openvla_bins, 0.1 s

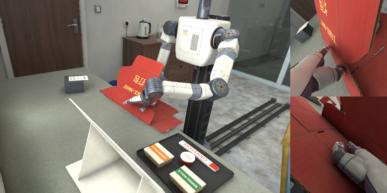R 0 85 1228, -28 95 15, -51 -2 -86, 50, tips 58 87 66, 25 148 91, 1 155 100, -21 145 97, -40 124 84. L -24 90 1031, -8 88 46, 56 42 -71, 63, tips 29 -71 106, 27 -146 94, 4 -153 102, -17 -145 98, -40 -123 85. Base. Camera 1366, 6 -90 -44

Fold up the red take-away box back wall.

128 128 128 128 128 128 117 128 128 128 129 126 130 130 125 129 130 126 129 128 128 128 128 128 128 128 128 128 189 128 130 129 128 129 129 128 128 128 128 128 128 128 128 128 128 128 128
